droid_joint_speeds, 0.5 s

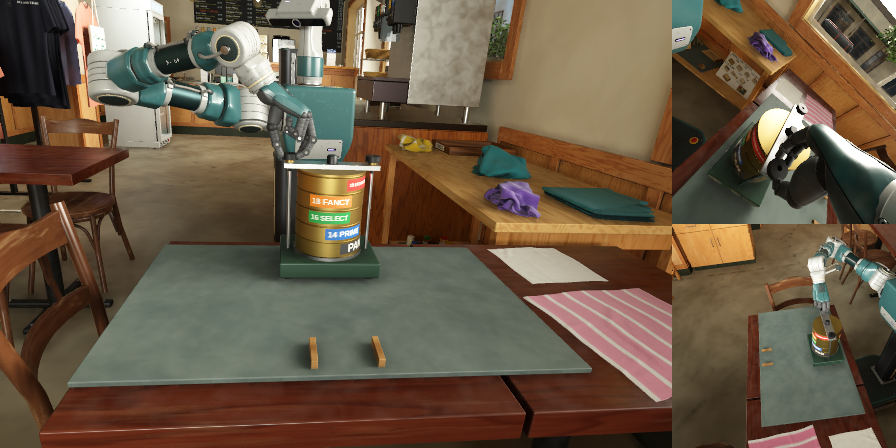R joints 115 65 -92 118 126 -70 -29, 405 -120 261, 0 -1 -100, 13 99 -1, 22, tips 12 28 124, 25 66 125, 6 64 124, -10 43 56, -22 42 51. Torso joints 563. Base. Camera 1266 -282 412, -90 28 -33, 28 96 6

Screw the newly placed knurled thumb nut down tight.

[0.04, 0.04, -0.01, 0.07, -0.11, 0.07, 0.24, 0.93, 0.002, 0.021, -0.015, -0.002, -0.013, -0.007, -0.001, -0.011, -0.006, 0.000, 0.000, 0.000, 0.000, 0.000, 0.000, 0.000, 0.000, 0.000, 0.000]
